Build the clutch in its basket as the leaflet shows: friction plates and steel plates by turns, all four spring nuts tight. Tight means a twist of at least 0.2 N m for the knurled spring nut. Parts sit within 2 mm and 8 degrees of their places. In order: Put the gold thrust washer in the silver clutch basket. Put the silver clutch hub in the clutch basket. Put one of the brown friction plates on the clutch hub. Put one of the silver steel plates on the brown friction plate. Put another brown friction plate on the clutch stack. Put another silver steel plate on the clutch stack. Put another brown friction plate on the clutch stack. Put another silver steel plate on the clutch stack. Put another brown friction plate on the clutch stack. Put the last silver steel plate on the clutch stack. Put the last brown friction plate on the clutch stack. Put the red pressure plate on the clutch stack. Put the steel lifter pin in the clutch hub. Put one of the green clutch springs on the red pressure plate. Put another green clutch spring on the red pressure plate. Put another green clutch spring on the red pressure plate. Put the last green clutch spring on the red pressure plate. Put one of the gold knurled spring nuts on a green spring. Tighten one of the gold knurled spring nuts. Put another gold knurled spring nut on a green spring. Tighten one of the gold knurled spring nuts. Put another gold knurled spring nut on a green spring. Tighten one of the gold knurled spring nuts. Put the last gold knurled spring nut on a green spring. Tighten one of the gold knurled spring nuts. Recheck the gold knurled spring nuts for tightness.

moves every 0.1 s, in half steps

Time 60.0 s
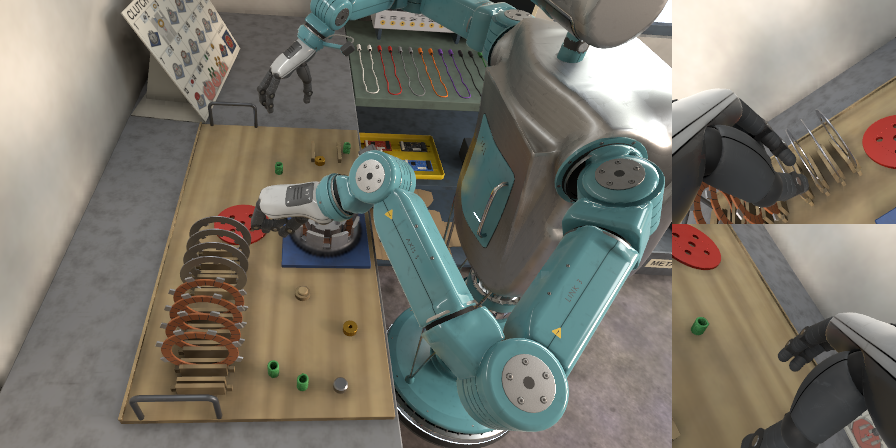C546 R485645484500600500411500454079t515500624i524594625m506594625e559599546 L487635374478595521597521507004t515467625i516440625m506456575e558619305

L483500495502462496500e469500525
L483500495503462495500
L483500495505462496500
L483500495505462496500
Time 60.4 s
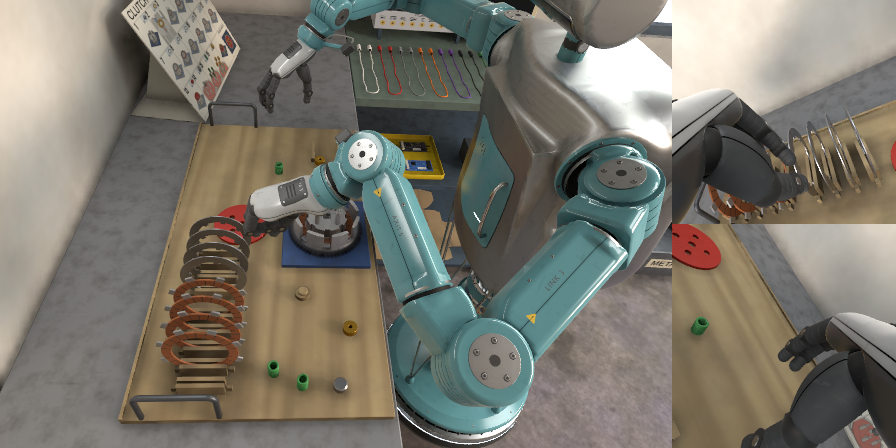C546 R485645484500600500411500454079t515500624i524594625m506594625e559599546 L484635372475595517592518535004t515467625i516440625m506456575e551619312

L483500495502464496500
L483500495502464496500
L483500495503462495500
L483500495503462495500
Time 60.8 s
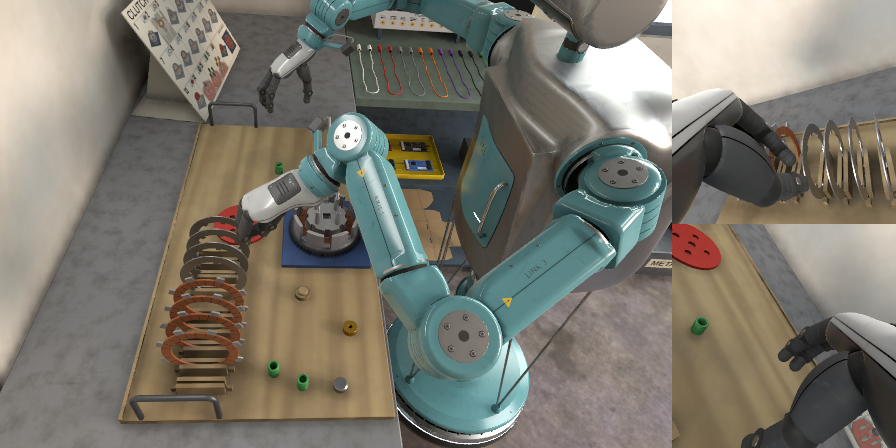C546 R485645484500600500411500454079t515500624i524594625m506594625e559599546 L480635371475596513579513559004t515467625i516440625m506456575e544619320

L483500495502464496500
L483500495502464496500e475486533
L483500495505462496500e476468527
L483500495505462496500e475446520
